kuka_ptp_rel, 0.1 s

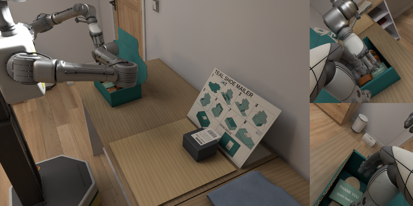R joints 75 31 -78 116 74 -50 5, 483 128 104, 0 0 -100, -8 100 0, 64, tips 12 11 134, 25 91 135, 7 91 135, -11 92 132. L joints 34 75 -14 124 116 -77 -36, 494 288 230, 1 -7 -100, -5 100 -7, 32, tips 15 -27 134, 25 -76 135, 6 -75 135, -11 -76 132. Torso joints 699. Base. Camera 143 -1246 857, 37 73 -57, 89 -45 0

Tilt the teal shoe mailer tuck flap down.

R: PTP_REL {A1 0.88, A2 2.53, A3 1.62, A4 1.00, A5 4.41, A6 -0.62, A7 -3.45}
R: GRIP(48.4)
R: SET_thumb({thumb_x 0.6, thumb_y 3.4, thumb_z 0.0})
R: SET_index({index_x 0.0, index_y -3.5, index_z 0.0})
R: SET_middle({middle_x 0.0, middle_y -3.4, middle_z 0.0})
R: SET_ring({ring_x 0.0, ring_y -3.7, ring_z 0.0})
L: PTP_REL {A1 2.55, A2 -0.97, A3 -0.55, A4 -1.75, A5 1.68, A6 -3.16, A7 -2.01}
L: GRIP(29.9)
L: SET_thumb({thumb_x 0.1, thumb_y 5.1, thumb_z 1.2})
L: SET_index({index_x 0.0, index_y -2.4, index_z 0.3})
L: SET_middle({middle_x 0.0, middle_y -0.9, middle_z 0.5})
